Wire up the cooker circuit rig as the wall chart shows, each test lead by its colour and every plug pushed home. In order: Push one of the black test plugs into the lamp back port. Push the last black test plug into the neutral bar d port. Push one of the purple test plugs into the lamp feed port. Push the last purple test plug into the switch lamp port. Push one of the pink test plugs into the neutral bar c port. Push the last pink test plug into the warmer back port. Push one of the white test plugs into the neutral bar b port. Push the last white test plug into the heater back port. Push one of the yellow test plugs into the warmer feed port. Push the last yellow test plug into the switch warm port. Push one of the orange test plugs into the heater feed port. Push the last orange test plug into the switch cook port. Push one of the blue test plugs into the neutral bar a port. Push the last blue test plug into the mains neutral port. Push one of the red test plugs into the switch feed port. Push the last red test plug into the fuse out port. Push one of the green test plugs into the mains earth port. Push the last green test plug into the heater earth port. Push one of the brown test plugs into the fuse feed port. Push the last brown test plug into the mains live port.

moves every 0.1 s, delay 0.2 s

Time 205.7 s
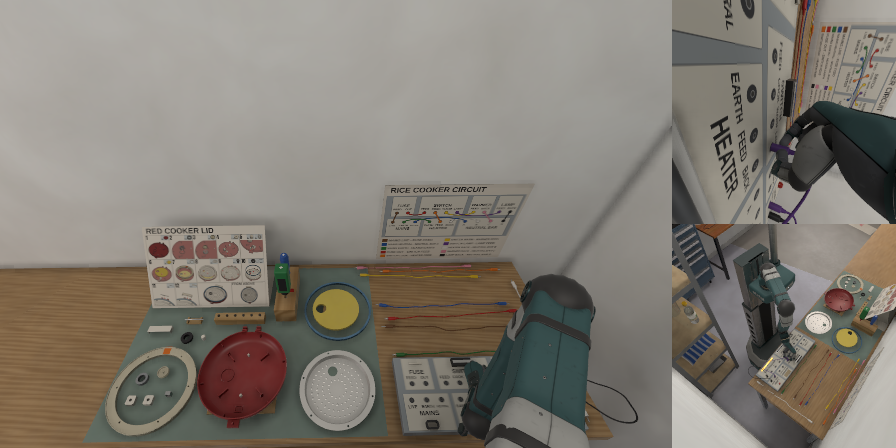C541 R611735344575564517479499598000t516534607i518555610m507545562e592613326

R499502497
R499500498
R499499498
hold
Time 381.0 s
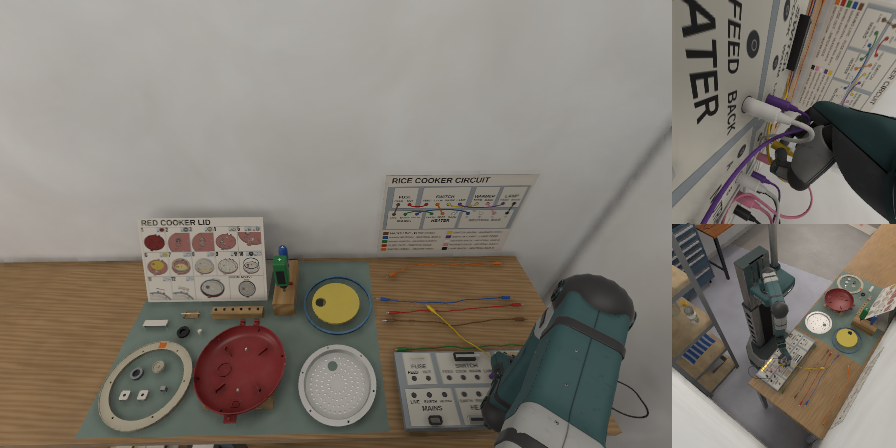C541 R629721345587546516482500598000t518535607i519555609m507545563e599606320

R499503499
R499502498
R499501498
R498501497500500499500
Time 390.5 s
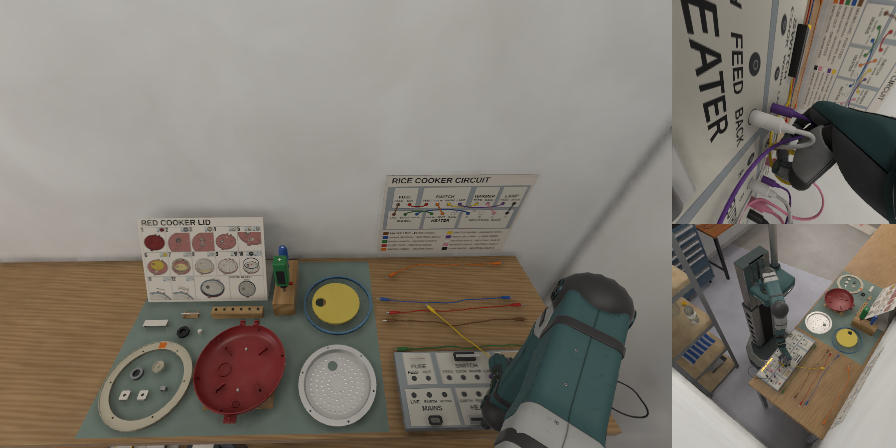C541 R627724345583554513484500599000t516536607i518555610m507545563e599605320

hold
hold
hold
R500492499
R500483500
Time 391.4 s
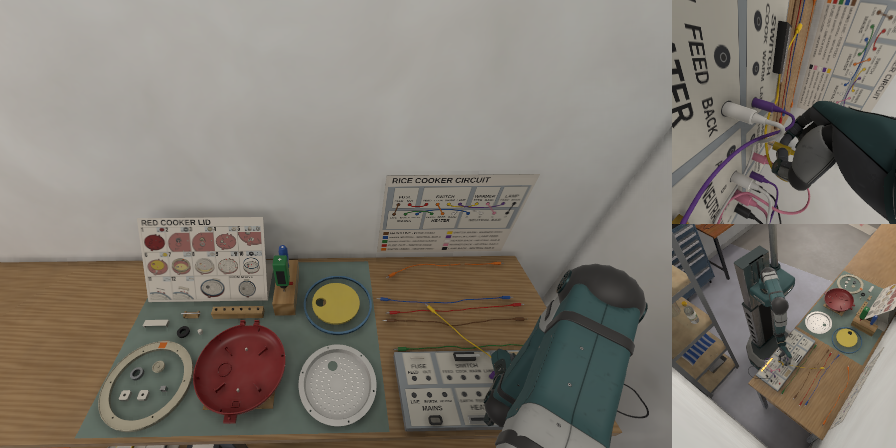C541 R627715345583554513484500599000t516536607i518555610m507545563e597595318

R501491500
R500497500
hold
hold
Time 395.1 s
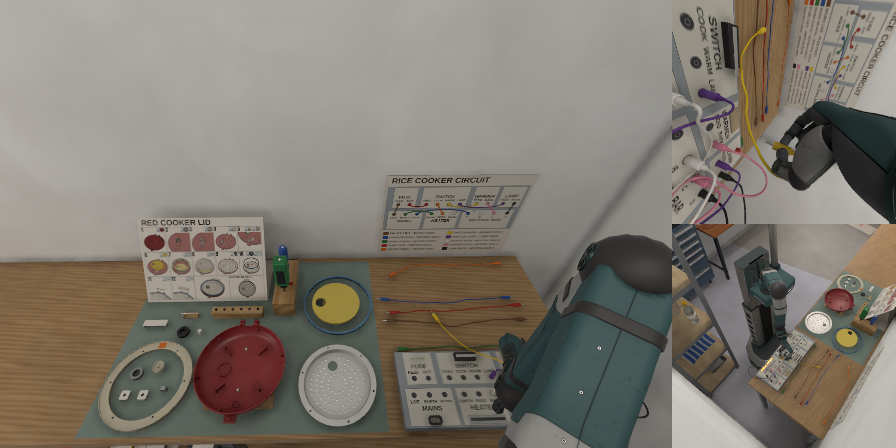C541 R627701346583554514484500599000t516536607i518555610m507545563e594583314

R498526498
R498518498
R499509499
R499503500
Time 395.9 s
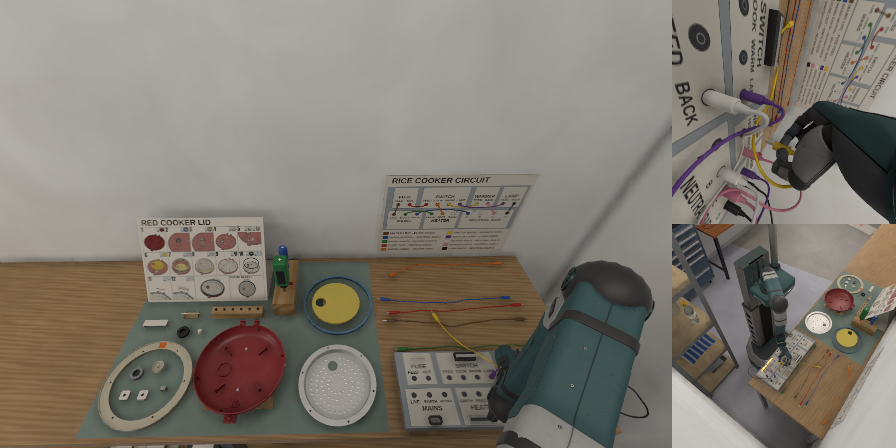C541 R629714346584552513484500599000t516536607i518555610m507545563e597595318

R485505490
R482510489500498500500
R486514491
R499515499
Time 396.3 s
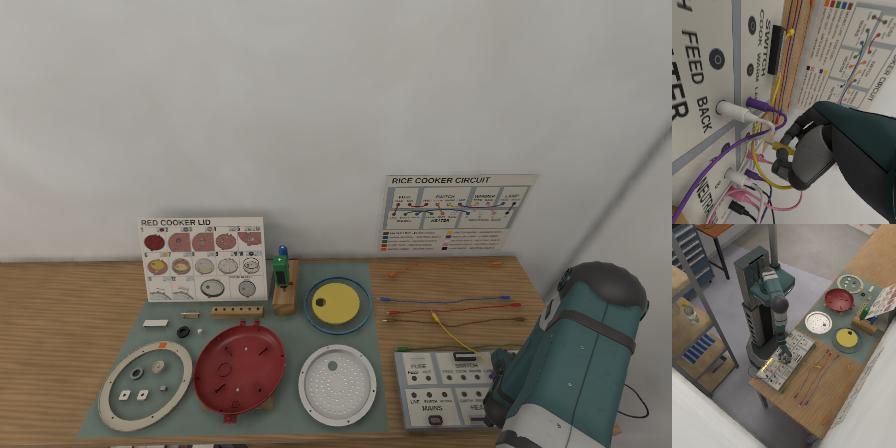C541 R624716343584553515483500598000t516536607i518555610m507545563e597598320

R511513507500501499500
R515508509500501500500
R512504507500501500500
R506502504
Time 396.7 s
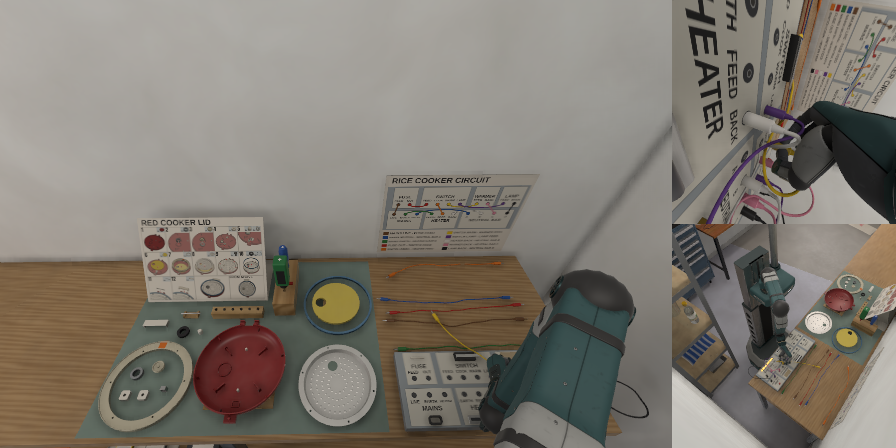C541 R626722344584552514483500599000t516536607i518555610m507545563e598603320

R501502501
R499502500
R499502499
R499502499
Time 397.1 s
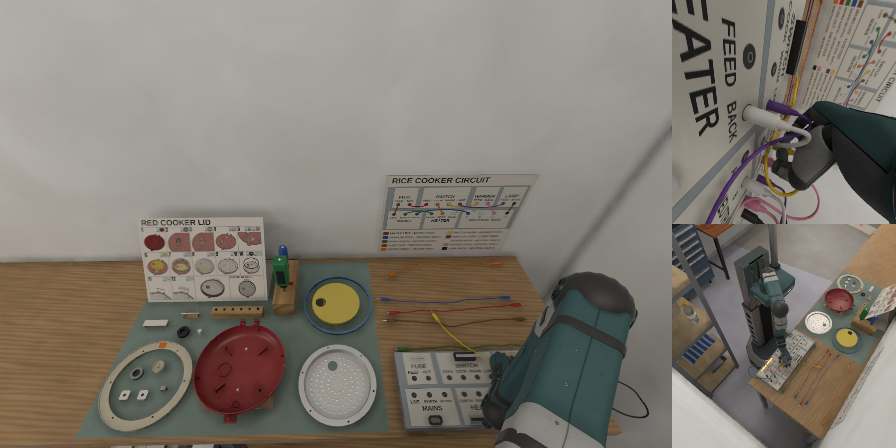C541 R628722345584552514484500599000t516536607i518555610m507545563e599604320

R499501498
R498501498
hold
R498501498
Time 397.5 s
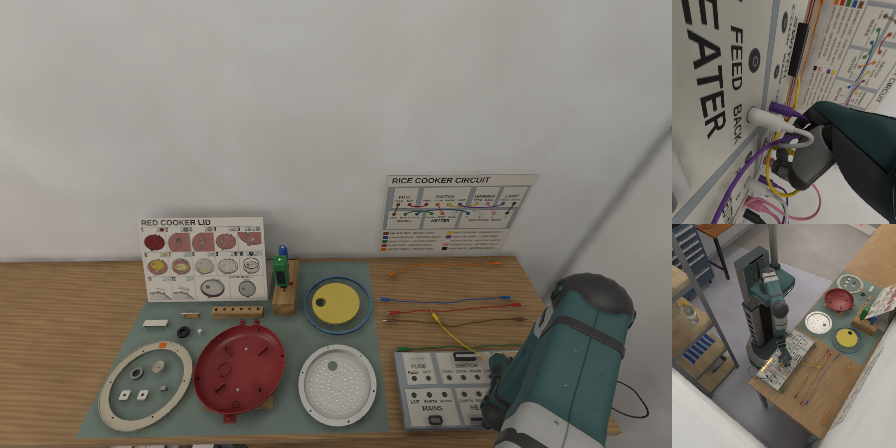C541 R627723344584552514484500599000t516536607i518555610m507545563e599605320

hold
R498502499
R499503499
R500503500
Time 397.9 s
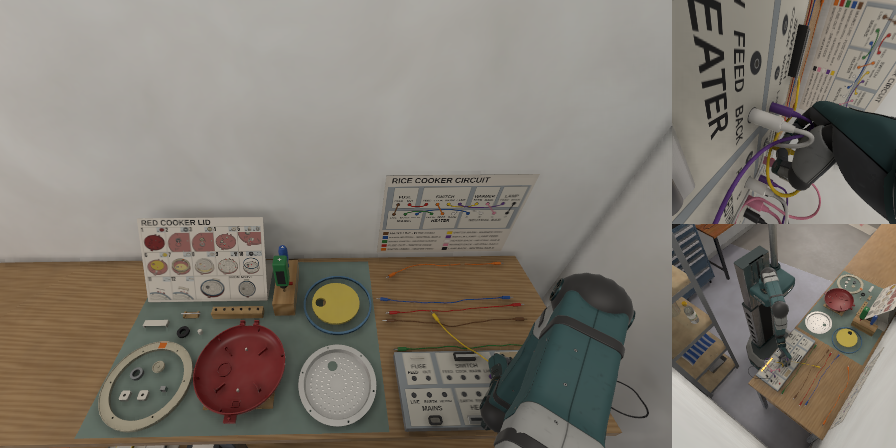C541 R627723344584552514484500599000t516536607i518555610m507545563e598605320

R501503500
hold
hold
hold
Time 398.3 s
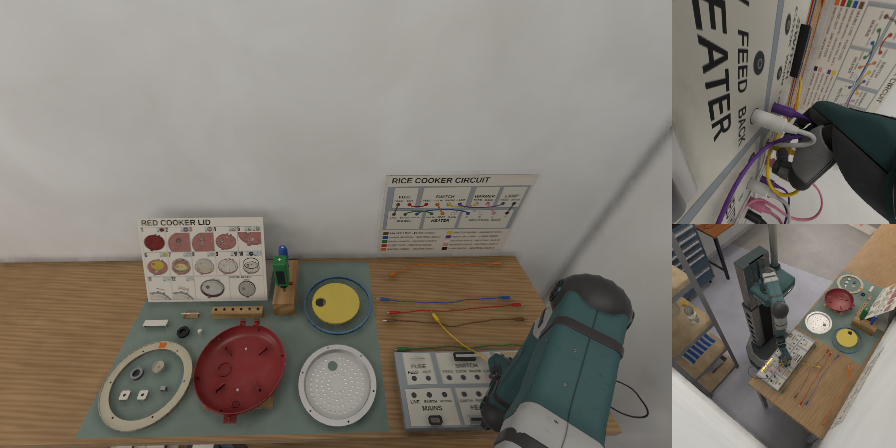C541 R627724345584552514484500599000t516536607i518555610m507545563e599605320

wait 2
R500501500500501503500
R500501499500502506500
R500502499499503507500
R499502499499503507500
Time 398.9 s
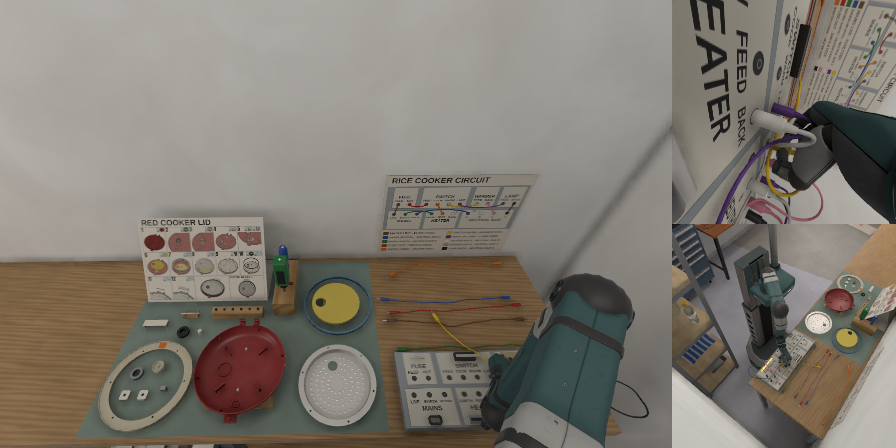C541 R627724345583554513485500599000t516536607i518555610m507545563e599604320

R499502499499503507500
R499501499499503506500
R498504498499502504500
R497506498
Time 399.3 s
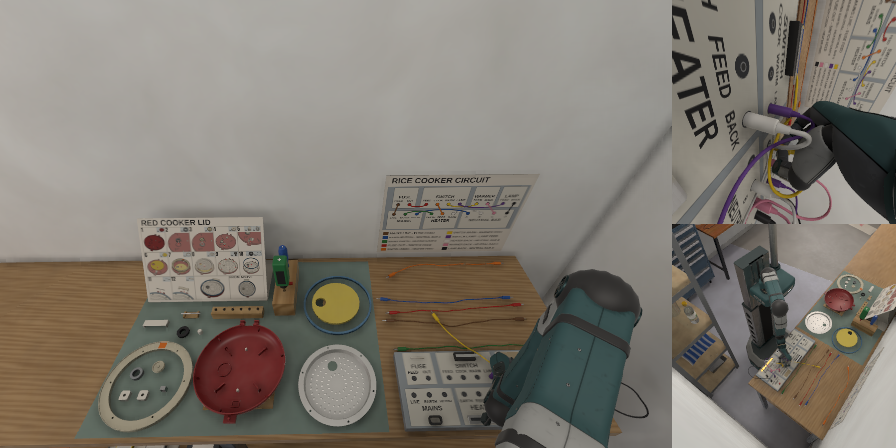C541 R627725345578562509489500599000t516536607i518555610m507545563e598601319

R497509498
R498510498
R498510498
R498508498
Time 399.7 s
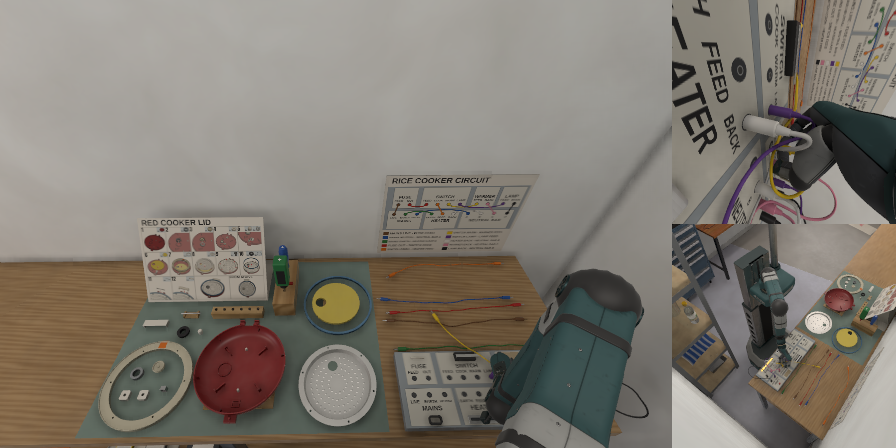C541 R627726345577563509490499599000t515536607i518556610m507545563e599602320

R498506498499500501500
R499504499
R499503499
R499501499
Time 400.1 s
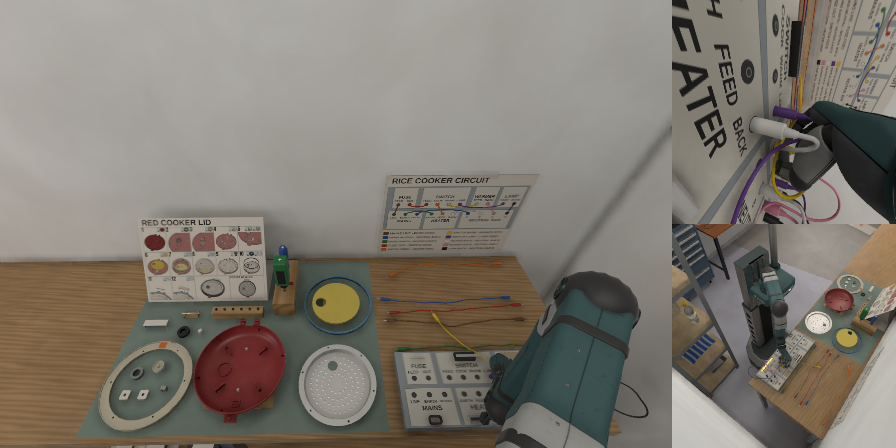C541 R627727345577564509490499599000t514536607i518556610m507545563e599603320

hold
R499500499
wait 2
R499500499t505520487i505480484m500500501
Rt504509494i502491492m500499505
Rt503497499i500505496m499501507
Rt502492501i499510497m499499509
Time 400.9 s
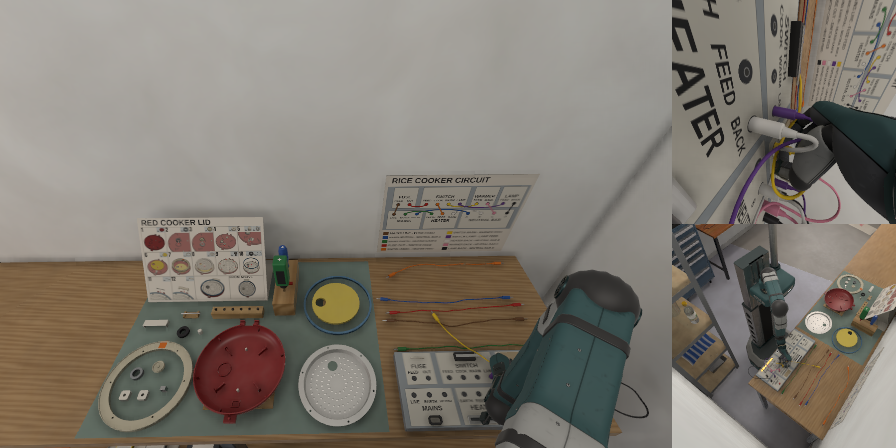C541 R627727344576564508489500599000t515536607i518556610m507545563e599602319

Rt502490502i499511498
Rt501491502
Rt501494500i500502501m500500502
Rt500497499
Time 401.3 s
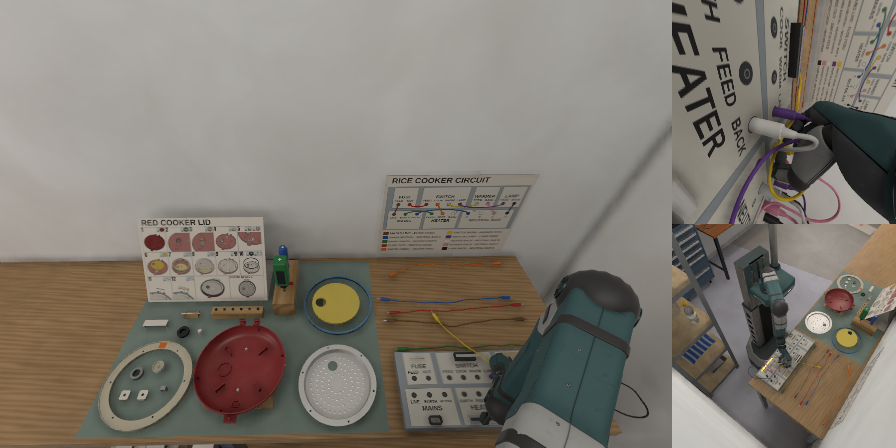C541 R627727344576564508489500599012t517528608i518566607m506544572e599602319

hold
Rt500500499m500500501
Rt500501499
hold
R496497499t500502500
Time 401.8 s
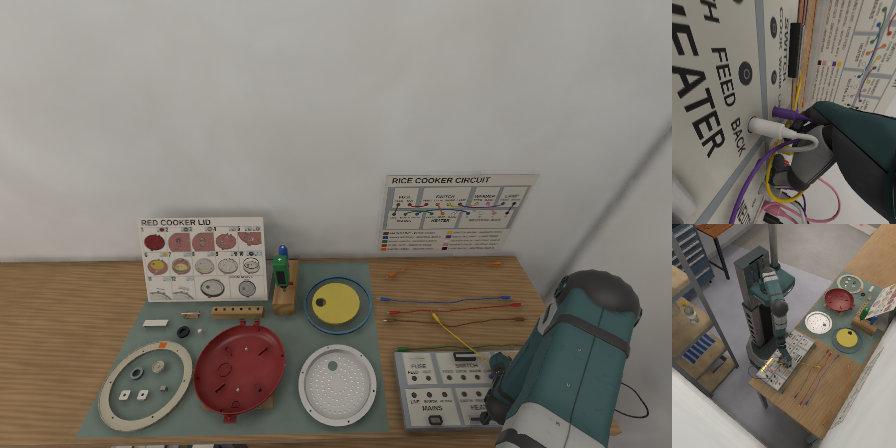C541 R627727344576564508490500599015t518525606i518566608m506544574e599602319

R488493498500498500500
R484483498500497500500
R485471498t499501500
R491462498500498500500
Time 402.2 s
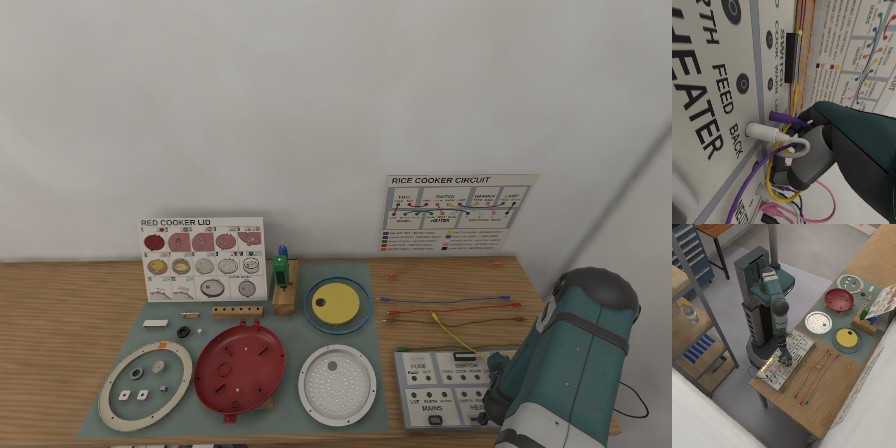C541 R623723344576564510487500599013t518527606i518566608m506544574e596599320

R496456499
R499453501501500501500
R499451503502501502500
R496458506503503506500
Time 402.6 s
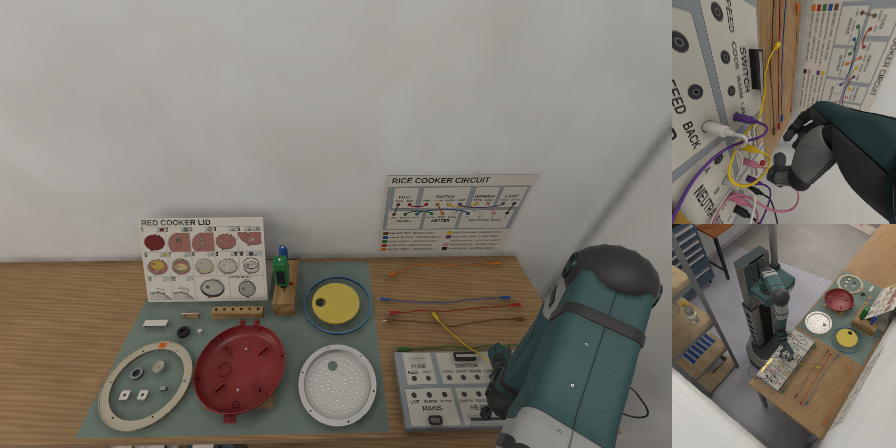C541 R620706344575565511486500599013t517528606i518566608m506544574e591581315

R493469511505505512500
R491482515507507515500
R490493518508508516500
R489499518507508517500
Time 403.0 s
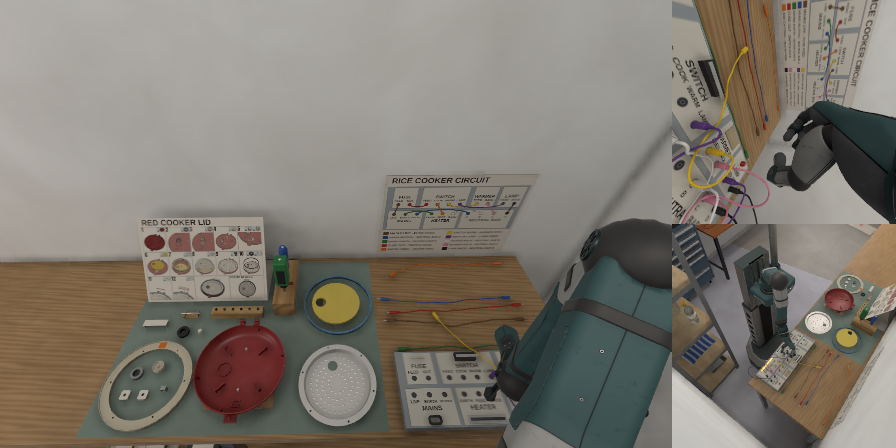C541 R617692348566574511493491599013t517528606i518566608m506544574e583565308

R488501518507508517500
R488501517507509516500
R488501517507509516500
R488501517506509516500
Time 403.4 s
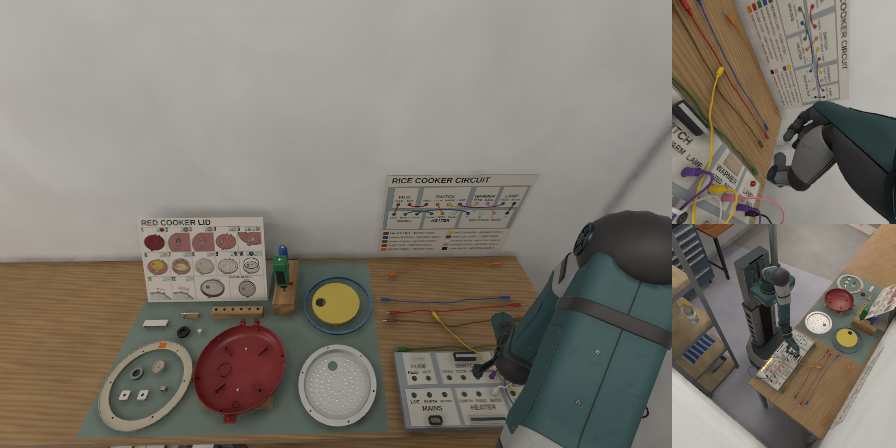C541 R612693355548587512509481598013t517528606i518566608m506544574e580564309

R488501518506509516500
R488501518506509516500
R488501517505510516500
R488501517505510516500
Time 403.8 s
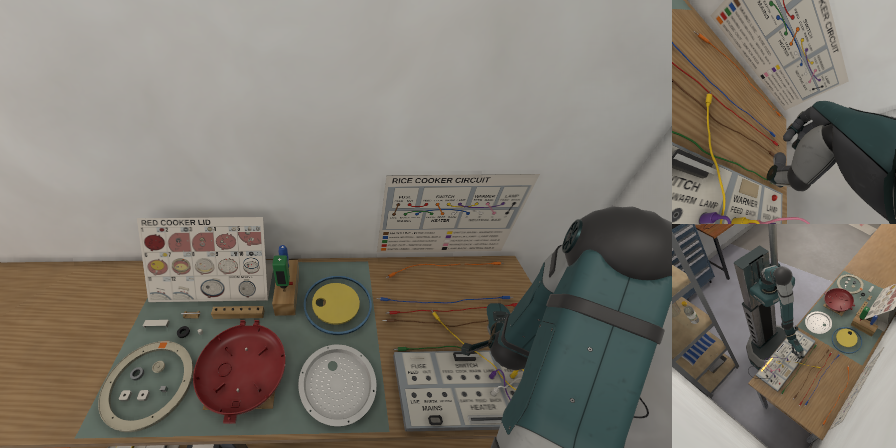C541 R606694362529594515527477593013t517528606i518566608m506544574e578563310

R488501517505510516500
R488502517505511516500
R488502517505511516500
R488505517504511516500
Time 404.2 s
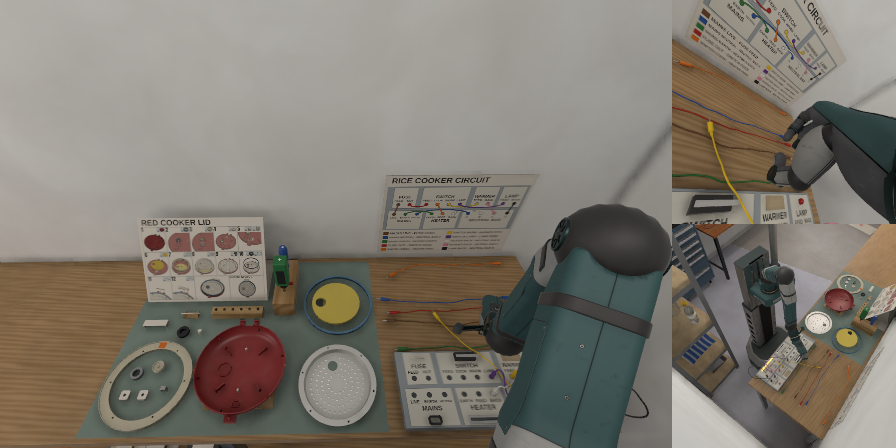C541 R601694370509598519546479586013t517528606i518566608m506544574e575564312

R488510517504511516500
R488521517504511515500
R488533517504511515500
R488541516503511515500
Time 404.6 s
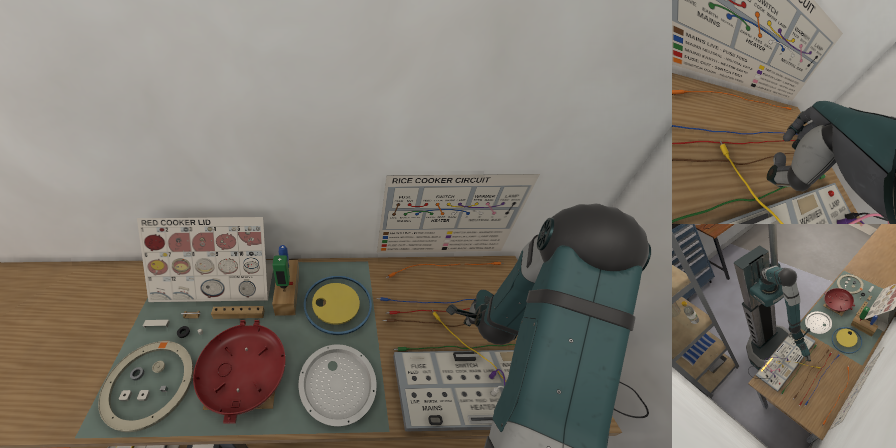C541 R595699377490596525563487576013t517528606i518566608m506544574e574569317

R489544515503511514500
R491539512503509511500
R494527508502506507500
R497515504501503504500
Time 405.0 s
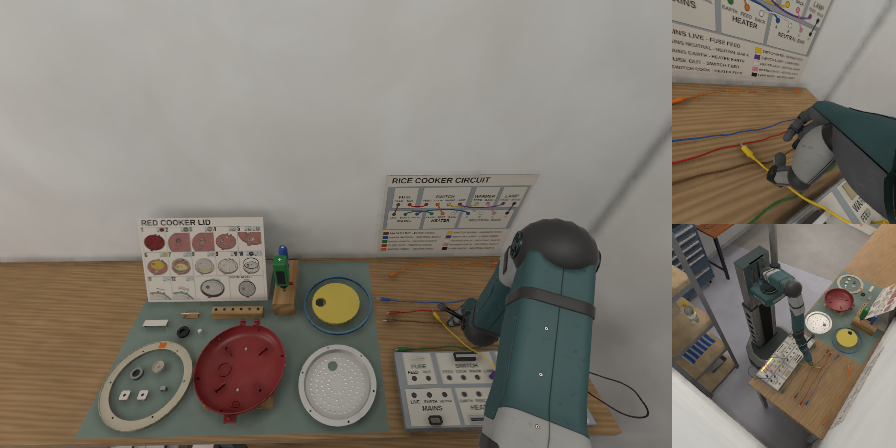C541 R590716383476592531576498565013t517528606i518566608m506544574e575584326

hold
R500501500
R500499500500500500500
hold
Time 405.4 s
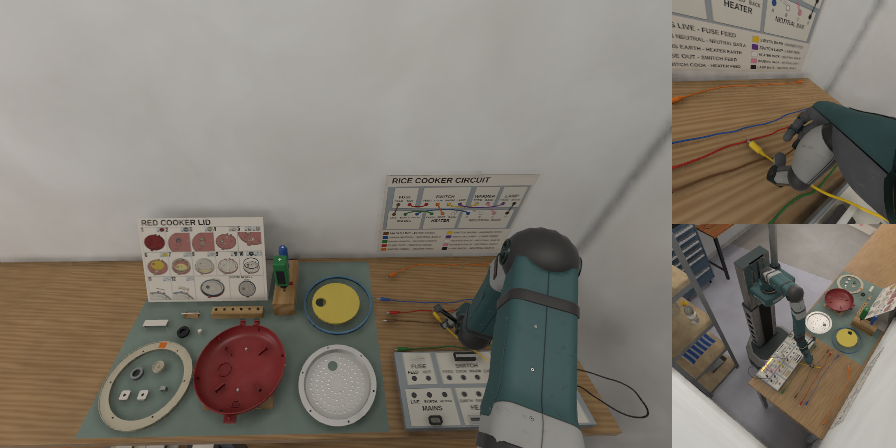C541 R589720385474591533578500563013t517528606i518566608m506544574e575588328

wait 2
R499504504503502502500
R498509508506505504500
R496514513509507506500
R495517516512508507500
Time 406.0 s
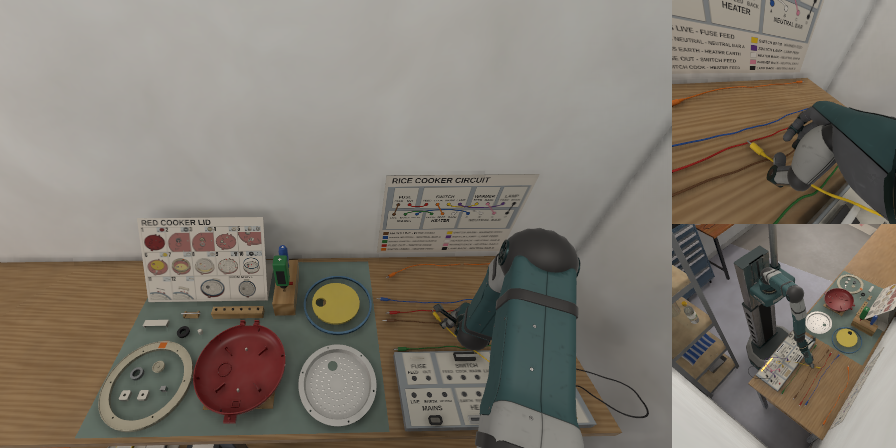C541 R589721386472589537580499560013t517528606i518566608m506544574e575591330

R494519518513508508500
R494520517513508508500
R495520513510506507500
R497520509507504505500
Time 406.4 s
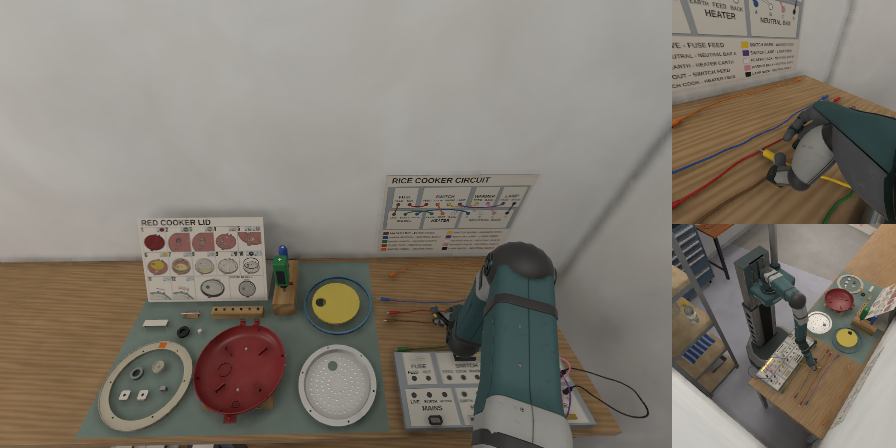C541 R586729394468577555586499551013t517528606i518566608m506544574e574604334

R499517505504502503500
R500512501502501501500
R501506500
hold
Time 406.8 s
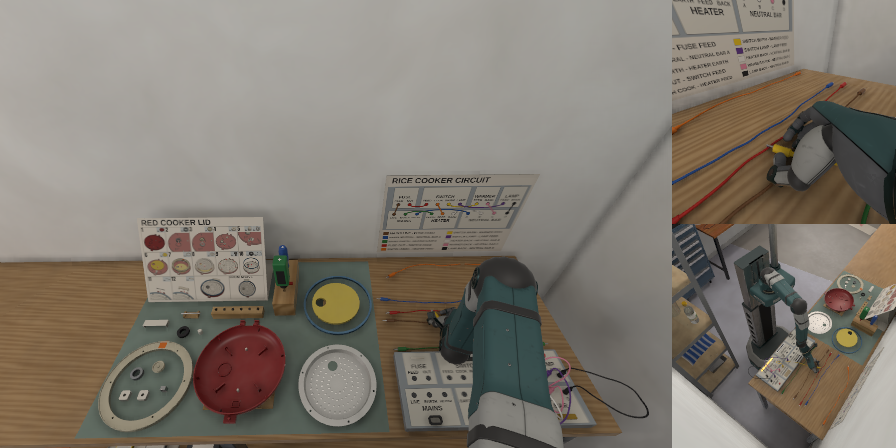C541 R585735397467572561588500547013t517528606i518566608m506544574e573613335

hold
Rt500505500i500495500
hold
Ri500495500
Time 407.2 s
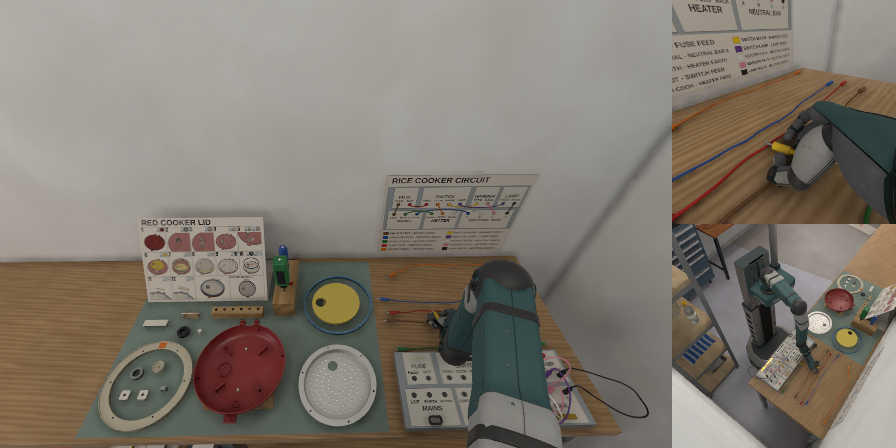C541 R585736397467572561588500547012t517528606i518566608m506544574e574614335

Ri501494500
hold
Rt501502500i501494500
Rt500503500i500494499
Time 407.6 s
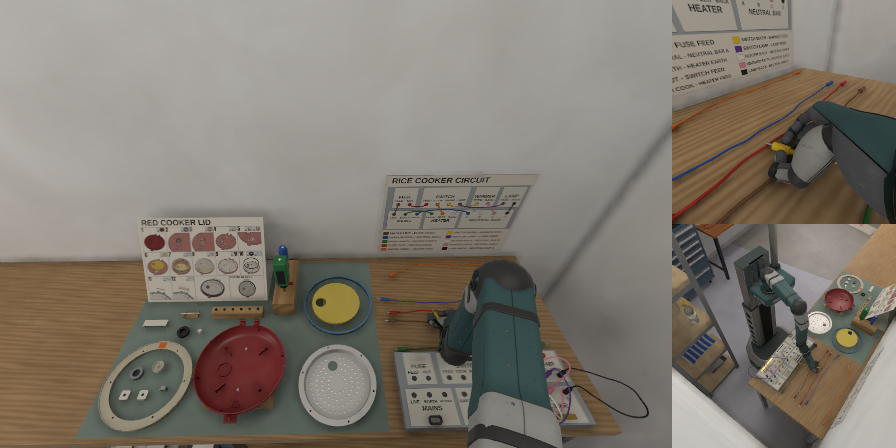C541 R585736397467572561588500547004t517532606i518559608m506544574e574613335

Rt500503500i500494499
Rt500500499i500498498
Rt501502499i501497498m500500498
Ri501496498m500500497
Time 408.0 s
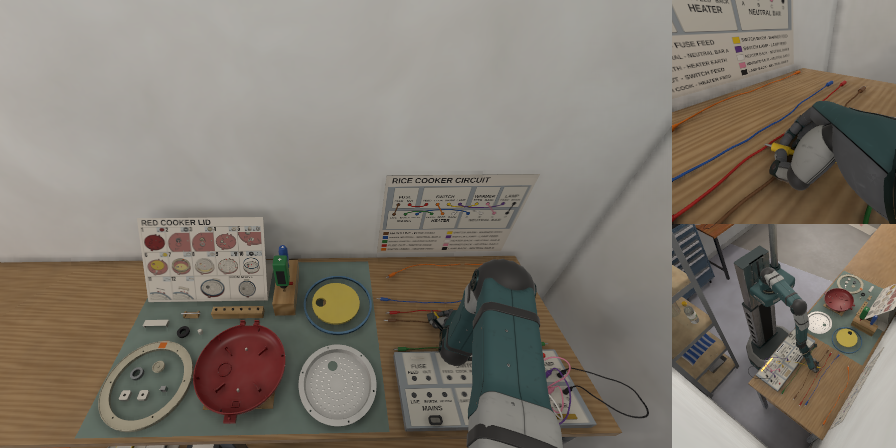C541 R585736397467572561588500547001t517533607i518555609m506544574e574613335

Rm500500497
Rt500502499m500500497
hold
Rm500500497
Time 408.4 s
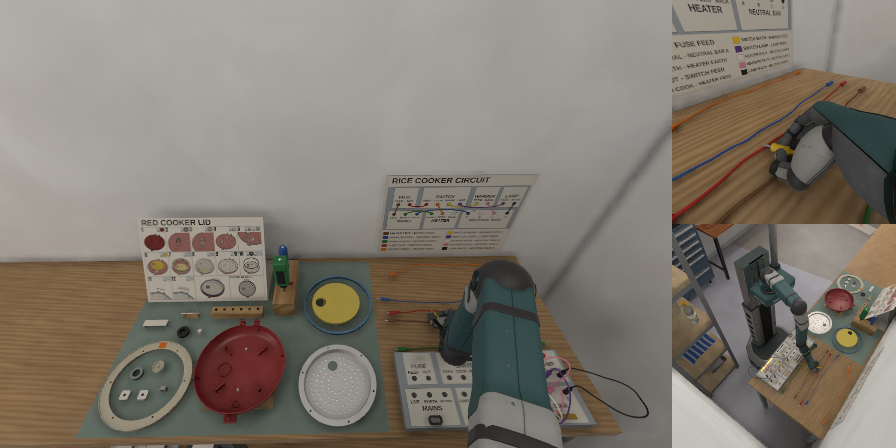C541 R585736397467572561588500547001t518534607i519555609m506544571e574614335

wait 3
R500501500
hold
hold
Rt500503498i501495497
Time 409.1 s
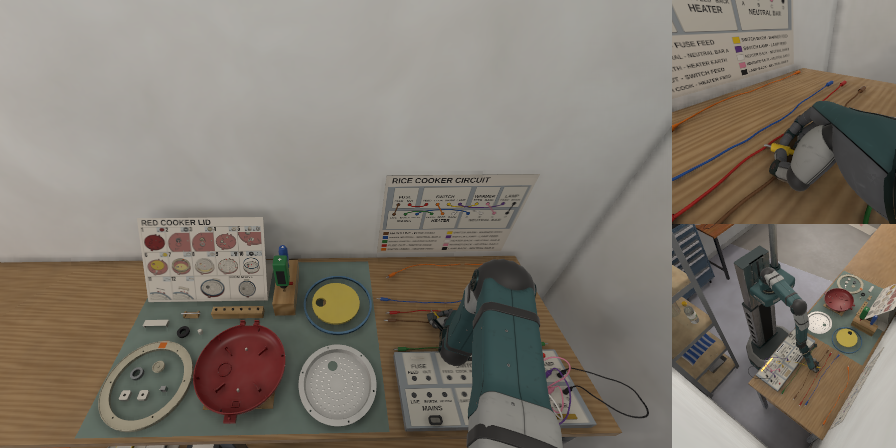C541 R585736397467572561588500547001t518534607i519555609m506544568e574614335

Rt500507496i501492495
Rt501513493i502487491m500500499
Rt501514492i503485490m500500497
Rt501510495i502489493
Rm500500497
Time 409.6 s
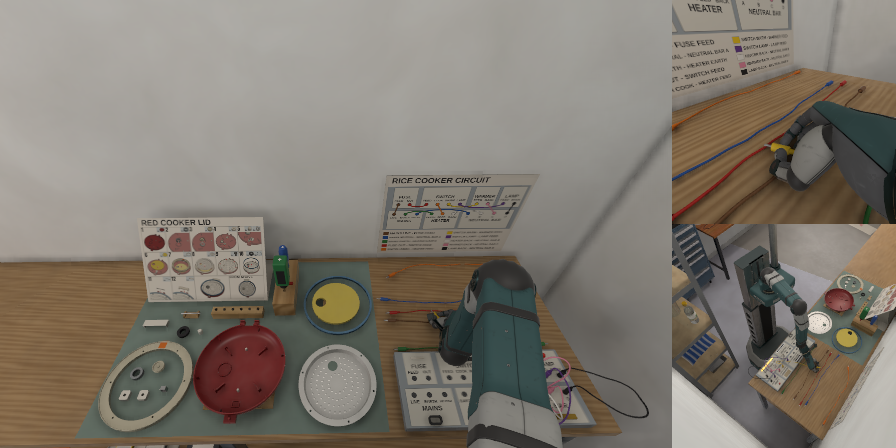C541 R585736397467572561588500547000t518534606i519555609m506544568e574614335

Rm500501498
Rt501511495m500501498
Ri497489494
hold
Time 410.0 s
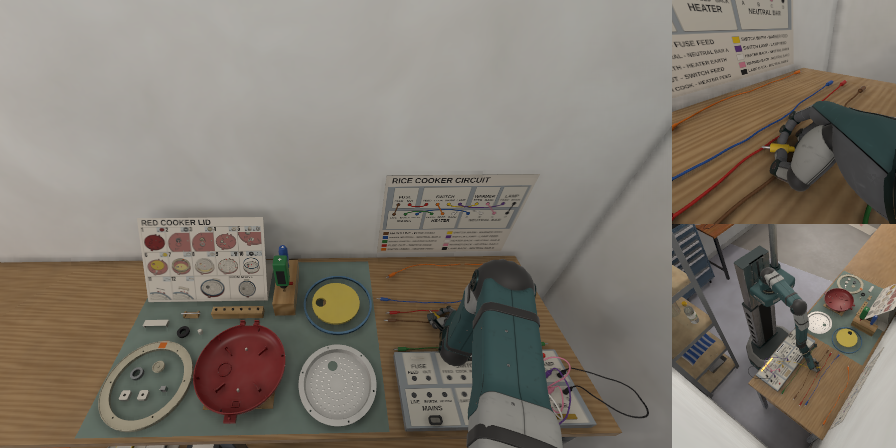C541 R585736397467572561588500547001t518534607i524555609m506544564e574614335

hold
R500499500
R500491498500499499500t502513493i495489493
R501481496499498496500t502512493i495490493
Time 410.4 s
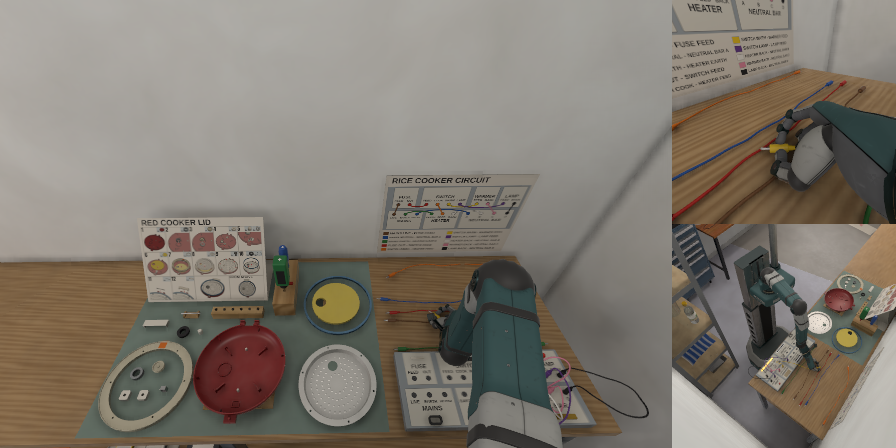C541 R585736397467572561588500547000t517534607i526553609m506545563e574614335

R502473492498495492500
R503469488496492487500
R504468485496491485500t503513493i501487491
R505468485495491484500t503515492i502485489
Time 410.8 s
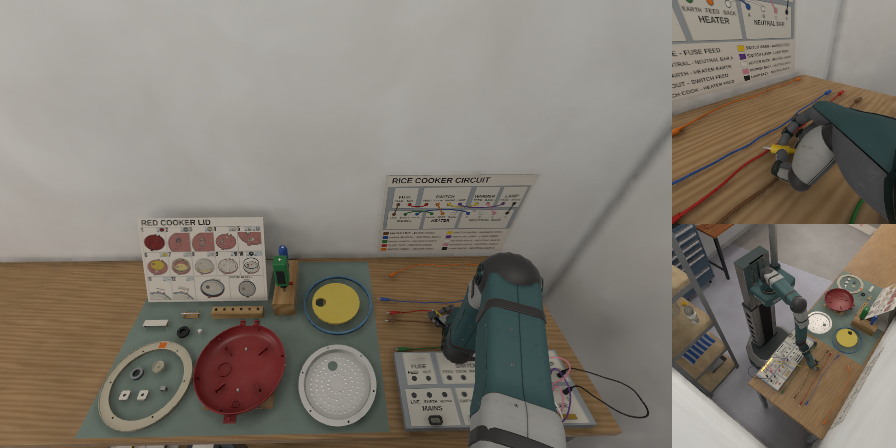C541 R586728394470576558586494551001t516534607i520555610m506545563e574603334

R504467485495490484500t504517491i503483488
R503467485495490484500t504519489i504481486
R503468485495491484500t504521487i505480484
R504468485495491485500t503523486i505478482
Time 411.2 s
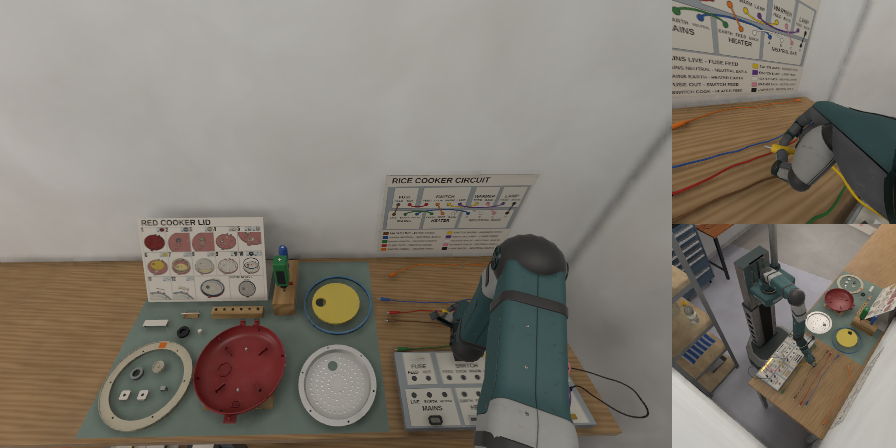C541 R589714387482585549574479564001t517534607i518555610m506545563e574588329

R504468485495491485500
R504468485495491484500
R504470485494491484500
R503473485494491484500t503520487i504479483m500500499
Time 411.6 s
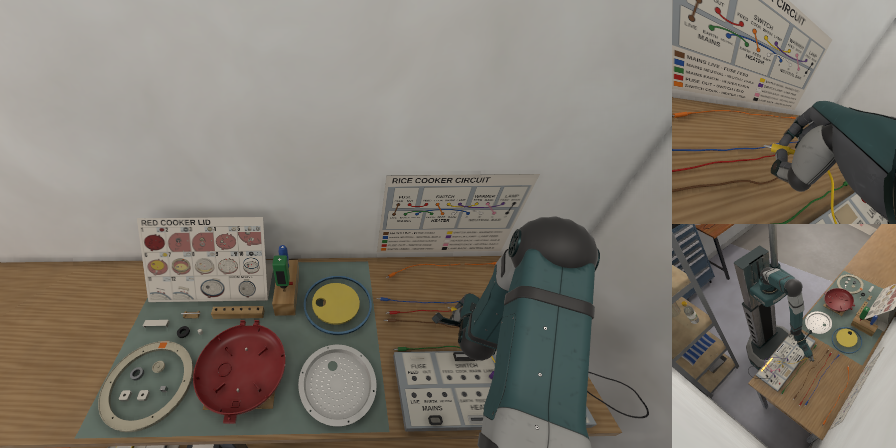C541 R591701380496591541559469574000t516534607i519555610m506545563e573574321

R503478484494491484500t503520488i504480484
R504484484494491484500t502516491i503483488m500501499
R504492485494491485500t501512494i502487491
R504499485494491485500t501511494
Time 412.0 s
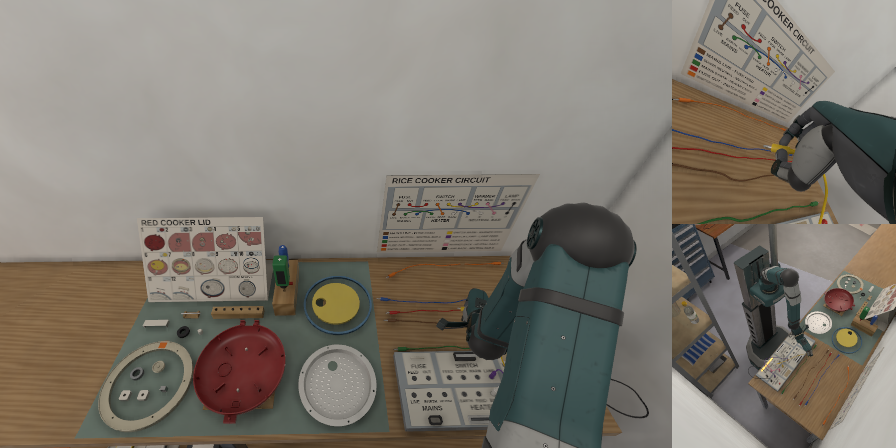C541 R593691374512593534540464584000t516534607i519555610m506545562e572565314

R504504485494491484500
R504506484494491484500
R504507484494492485500
R505507484494492485500
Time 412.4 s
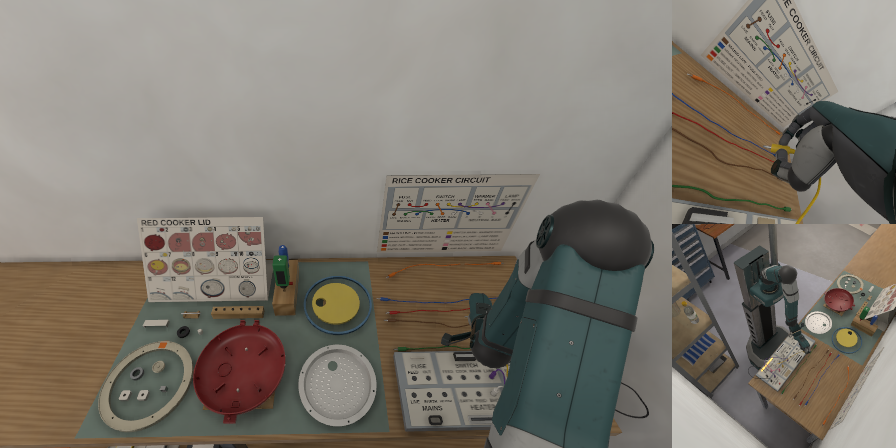C541 R595690367530591529520464591001t516534607i520555610m506546562e573565314

R505507484494492484500
R504508483494492484500
R504508483494492484500
R505508484493492484500
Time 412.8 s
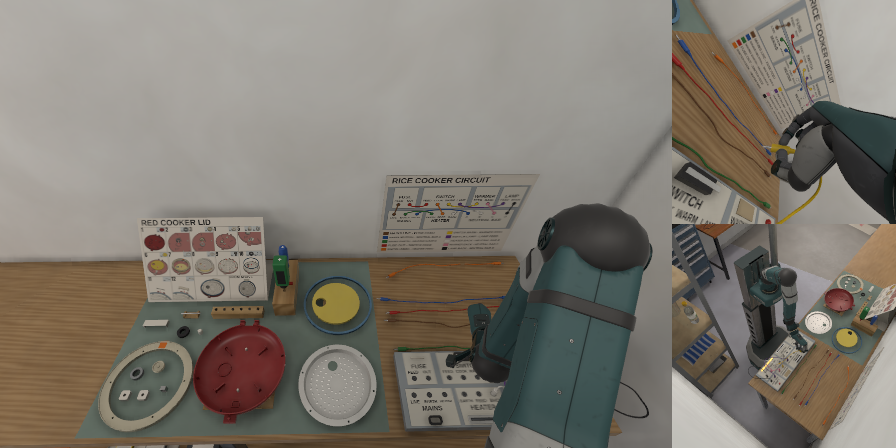C541 R598693360546585526502470595001t516534607i520555610m506546562e575567315

R505508484493492484500
R505508483493492484500
R505509483493493484500
R505510483493493484500
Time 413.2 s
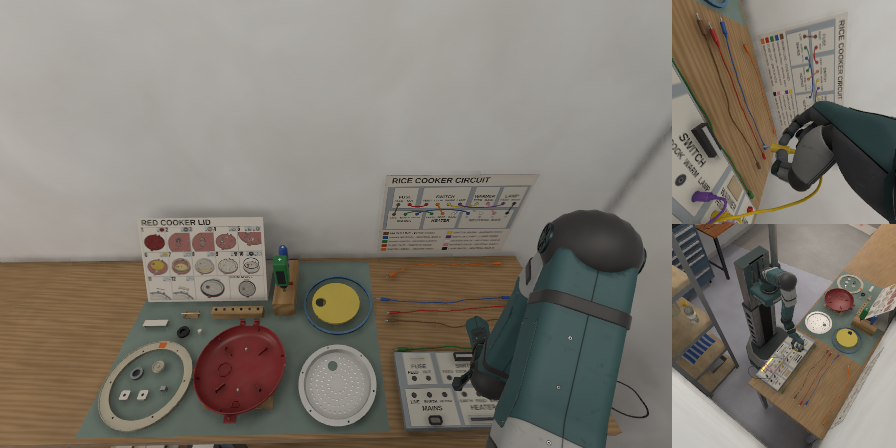C541 R600696353562575525484481597001t516534607i520555610m506546562e578572317

R505516484493493485500
R504524486494494486500
R503531491496496491500
R502533495
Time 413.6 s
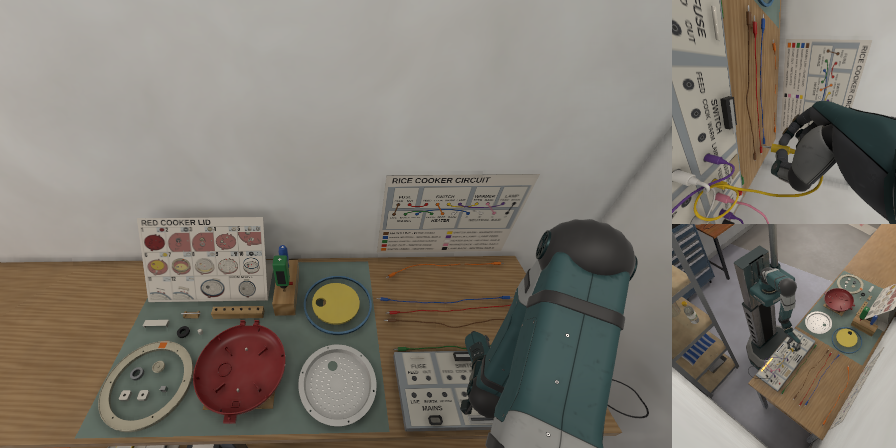C541 R602701347575562525472496596001t516534607i520555610m506546562e582582322

R501527498499500499500
R500519500
R500510500
hold
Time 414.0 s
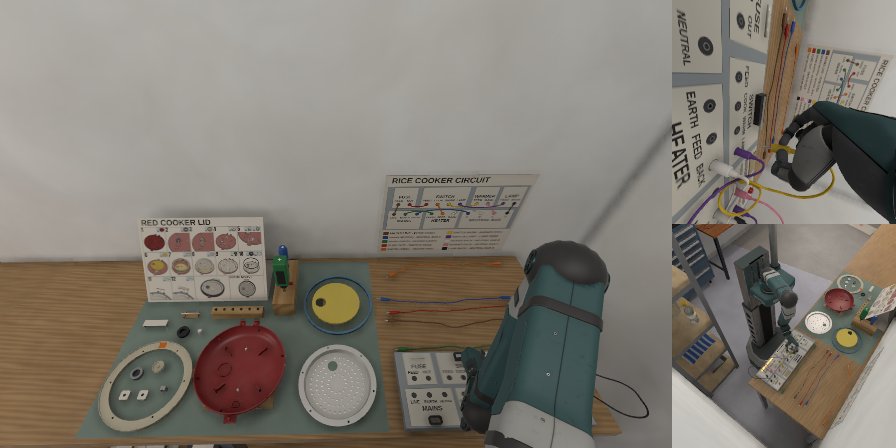C541 R603713345578558525469500595001t516534607i520555610m506546562e585595326

hold
hold
hold
R498508502499501503500
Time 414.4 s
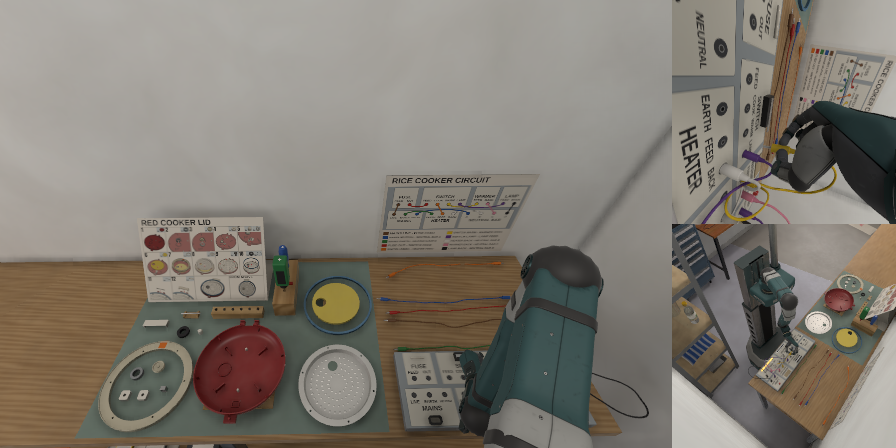C541 R603715345578558525469500595001t516534607i520555610m506546562e586596326

R496516503499501505500
R496518503499501505500
R497513502499501504500
R499508502
